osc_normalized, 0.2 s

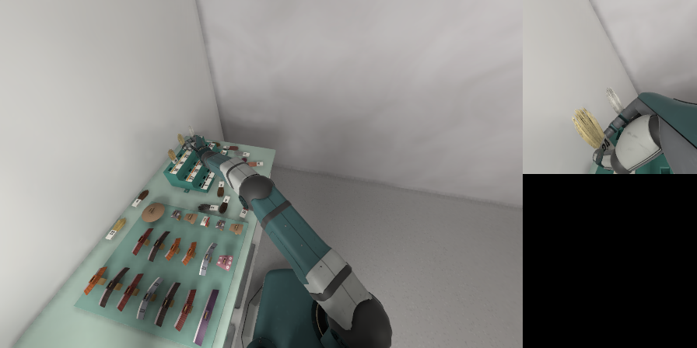R 586 721 138, 0 95 -32, 100 0 0, 10, tips 15 29 124, 16 65 125, 7 44 66. Base. Head 13 50. Camera 15 191 715, 63 15 -77, 23 -97 0

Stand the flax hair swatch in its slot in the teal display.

[0.001, -0.005, -0.037, 0.000, 0.000, 0.000, 1.00, 0.000, 0.000, 0.000, 0.000, 0.000, 0.000, 0.000, 0.000, 0.000, 0.000, 0.000, 0.000, 0.000, 0.000]
